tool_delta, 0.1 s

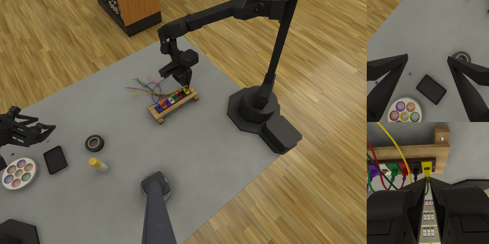R 13 573 439, 34 84 -43, 79 0 62, 5. L -438 519 249, 19 83 53, 93 2 -37, 66. Camera 647, 0 90 44, 100 0 0

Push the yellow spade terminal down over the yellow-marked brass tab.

R501500500500500500499 L500500500500500500500
